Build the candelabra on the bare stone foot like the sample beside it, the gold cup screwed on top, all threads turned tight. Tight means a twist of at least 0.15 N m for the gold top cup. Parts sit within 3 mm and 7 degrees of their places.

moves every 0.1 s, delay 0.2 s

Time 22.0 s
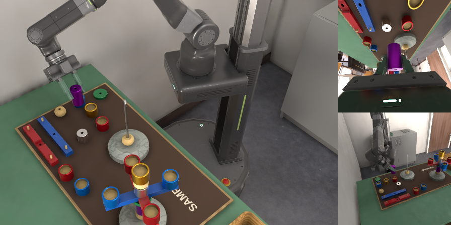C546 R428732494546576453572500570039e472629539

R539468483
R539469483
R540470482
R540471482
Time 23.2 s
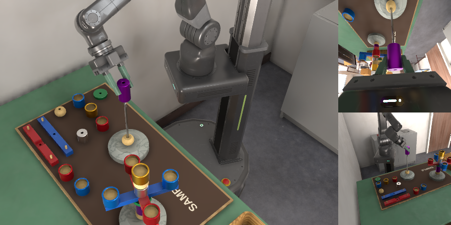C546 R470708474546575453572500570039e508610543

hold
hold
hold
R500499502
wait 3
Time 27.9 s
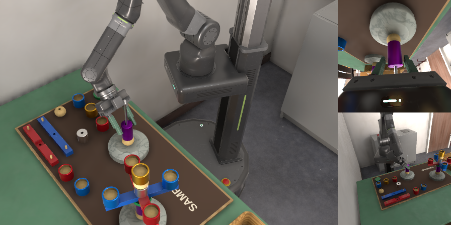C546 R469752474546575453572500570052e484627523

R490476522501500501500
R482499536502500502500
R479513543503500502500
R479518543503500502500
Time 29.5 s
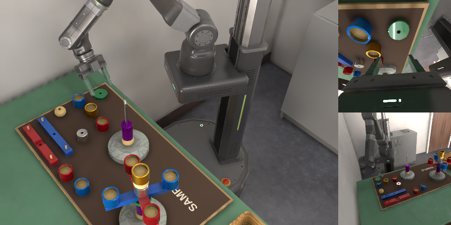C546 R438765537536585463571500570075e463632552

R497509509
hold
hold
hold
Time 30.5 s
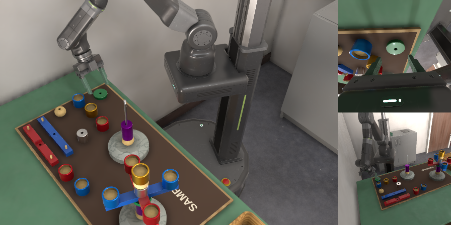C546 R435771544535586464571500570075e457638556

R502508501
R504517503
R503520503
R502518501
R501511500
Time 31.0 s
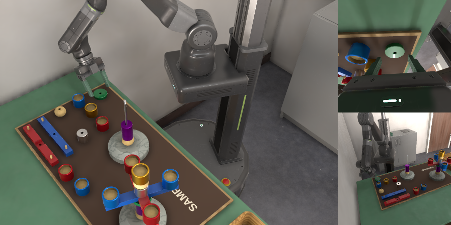C546 R435776545535586464571500570075e455640556

hold
hold
R501499500500500501460
R501500500500500500460
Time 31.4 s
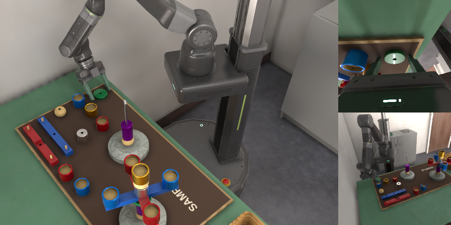C546 R435780545535586464571500570075e452644556

R501500500500500500460
hold
R501499500500500500460
R501499500500500500490
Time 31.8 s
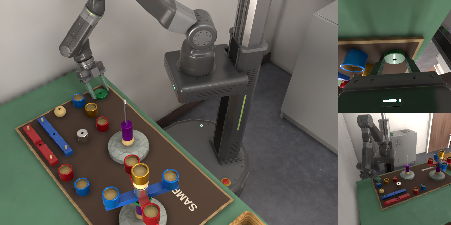C546 R435780545535587464571500570057e452644556

R501499500500500500490
R501499500500500500490
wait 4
R501485498
R503469495
R506458490
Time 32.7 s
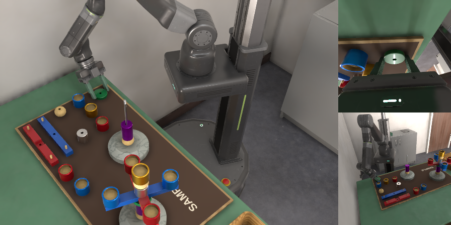C546 R436780545535586464572500570056e452644556

R509454484
R512455477
R514458473
R516460470
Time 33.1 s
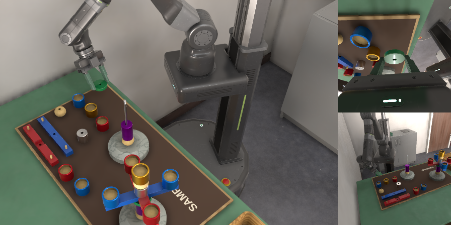C546 R438761539535587464572500570056e464632555

R517463467
R518466464
R519467463
R519468463
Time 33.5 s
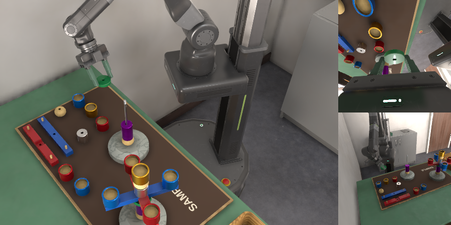C546 R445744525535587464571500570056e480620550

R520470462
R520471461
R520470461
R520470462
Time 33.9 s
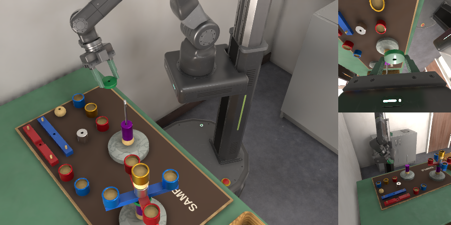C546 R453731508535587465571500570056e495614547

R519470462
R519470462
R520472462
R519480462
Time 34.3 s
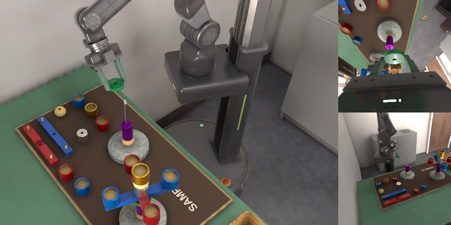C546 R462718491535587465571500570056e506610546

R517491465
R511506479
R504517493
R500514500
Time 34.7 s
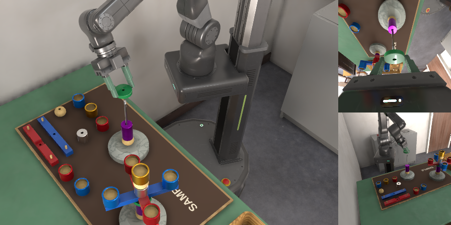C546 R469711475535587465571500570056e512609543

hold
R501500502
hold
hold
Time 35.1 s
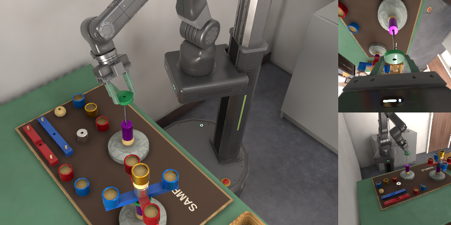C546 R470716474535586464571500570056e510610541

hold
hold
R500500502
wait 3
R500500501
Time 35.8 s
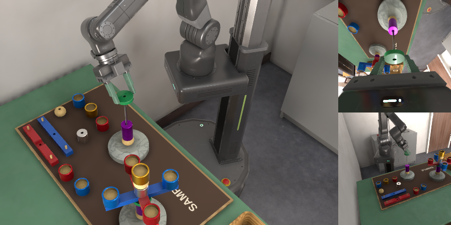C546 R470716474535586464571500570056e510610541

R500502501
R501504501
R501504501
R501504501
R500504501
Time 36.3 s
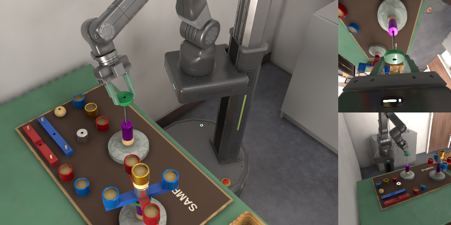C546 R470718475535586464571500570056e510610540

R500504501
R501504501
R501504501
R500504501
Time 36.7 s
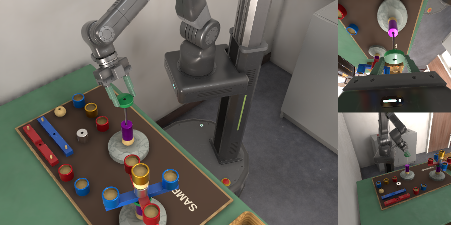C546 R470720475535586464571500570056e509611539

R500505501
R501505501
R501503501
hold
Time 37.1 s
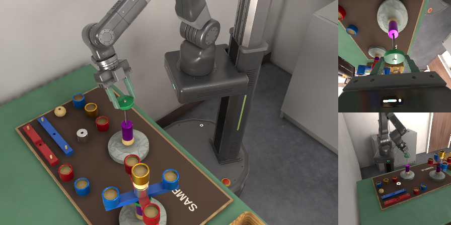C546 R470722475535586464571500570056e508611538

hold
hold
R500511501
R500523501
R500530501
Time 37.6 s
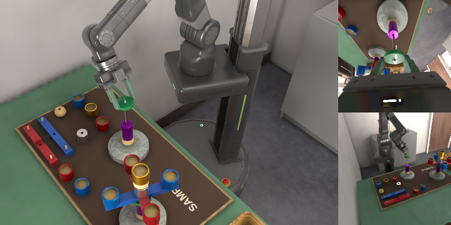C546 R470723474535586464571500570056e507612538

R501533501
R501533501
R500531501
R500523501
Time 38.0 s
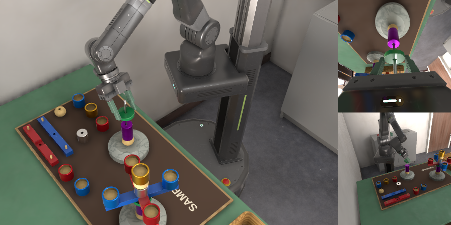C546 R470737475535586464571500570056e502615532

R501515501
R501507501
hold
hold
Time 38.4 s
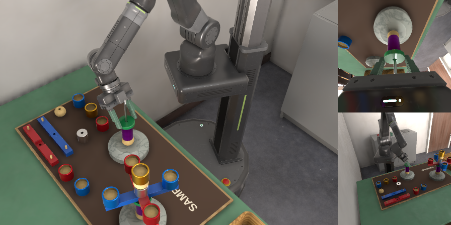C546 R470746475535586464571500570056e496620526

R501499501500500500513
hold
hold
hold
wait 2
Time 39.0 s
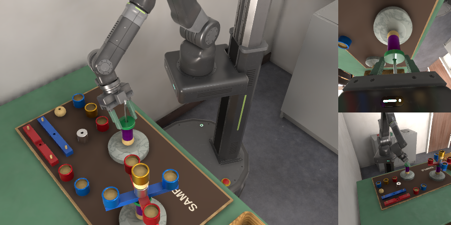C546 R470746474535586464571500570067e496620526

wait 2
R500483501
R500466501
R500453502
R498448502500500501500
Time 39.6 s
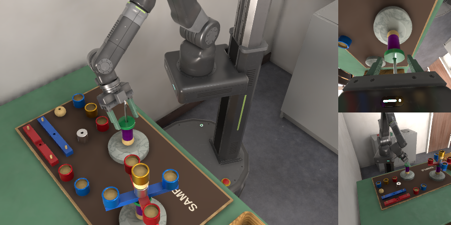C546 R469744474535586464571500570069e497619527

R491446502501500501500
R483450502502501501475
R469465503503501502500
R456484504504501504500
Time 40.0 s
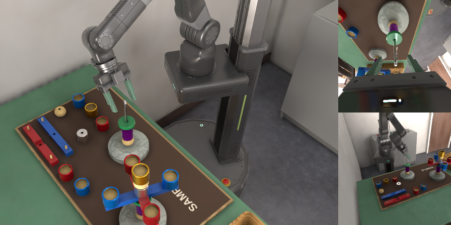C546 R468722475534587465572500570069e507612538

R449505504504501504500
R449521504504501504500
R453531504504501504500
R456534504504501504500
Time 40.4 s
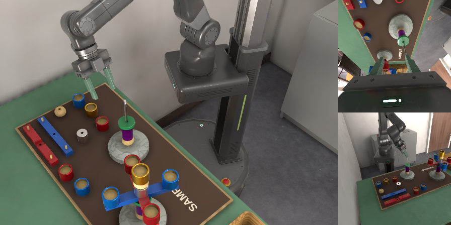C546 R450714476530590469573500569048e502614537

R457535504504501505500
R458536504504501505500
R458536504503501504500
R457535504503501504500
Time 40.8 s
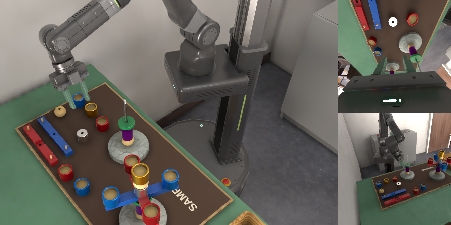C546 R430728478524594475573499568044e486624529

R457535504504501504500
R458535504504501504500
R458535504504502505500
R457535504504502505500
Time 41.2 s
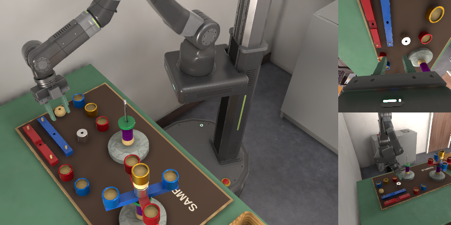C546 R410744479519596480574499567044e471637522

R458535504503501504500
R460535504503501504500
R470530503503501503500
R483523501
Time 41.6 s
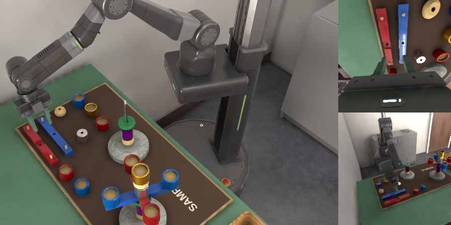C546 R391760480513598485576499565044e458654518

R493512501500500502500
R498503501
hold
hold
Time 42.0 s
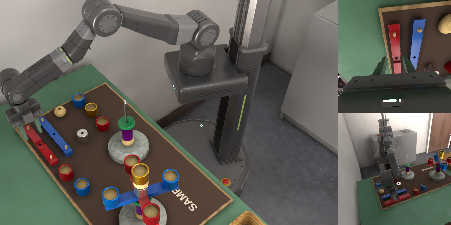C546 R382771481511599488576500565044e452666516

R503509503
R504519505
R503523504
R501520502
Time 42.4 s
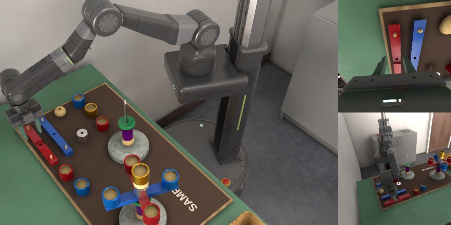C546 R382772482510599488576500565044e451666516

R501512501
hold
hold
R501498501500500500460
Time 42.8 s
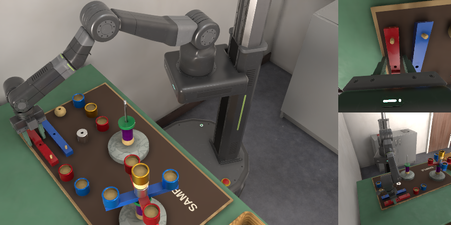C546 R383781482510599488576500565044e450670515

R501499501500500500460
R500499501500500500460
hold
R501499501500500500473
hold
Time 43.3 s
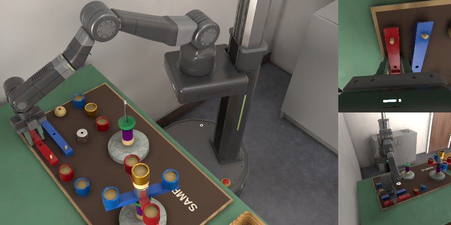C546 R383781482510599488576500565027e450670515

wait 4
R503484501
R506468500
R514457500
R523455500
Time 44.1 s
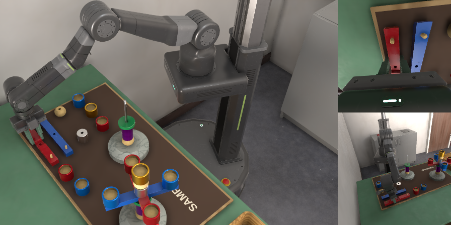C546 R383779482510599488576500565027e450669515

R531457500
R537461500
R540465500
R542467500
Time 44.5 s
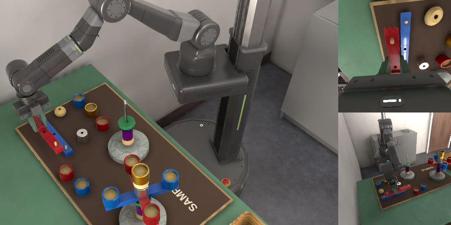C546 R392760482510599488576500565027e460652518

R543468501
R544468500
R543468500
R543468500
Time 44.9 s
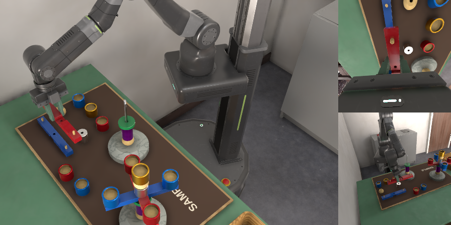C546 R410746482510599488576500565027e475635522

R543468500
R543467500
R543468501
R543468501
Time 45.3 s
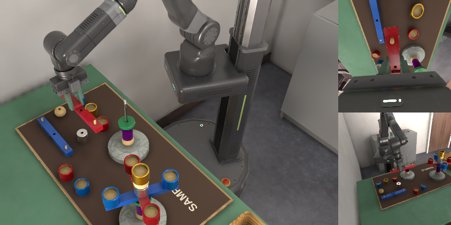C546 R429732481510599488576500565027e491622527

R543468500
R543469500500499499500
R543476500
R540487500
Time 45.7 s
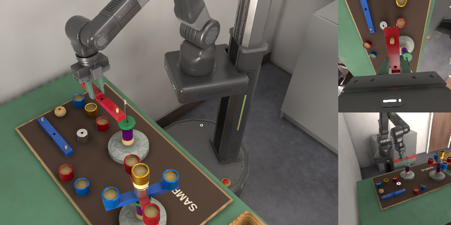C546 R448718481510599488576500565027e507612536

R525504500
R509517501
R500515501
R499505501
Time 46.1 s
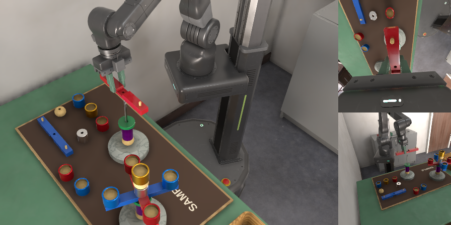C546 R464713481510599488576500565027e517608542

hold
hold
R500500501
R500502501
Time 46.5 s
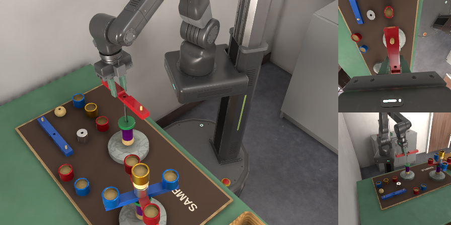C546 R464717481511599488576500565027e516609541

R501504501
R501505501
R500504501
R500504501
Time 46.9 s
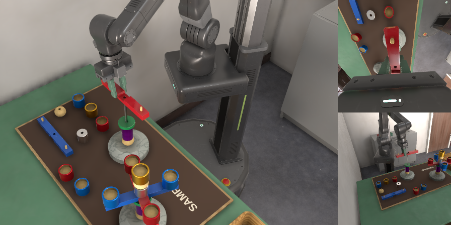C546 R464718481511599488576500565027e516609540

R500504501
R501504501
R501504501
R501504501
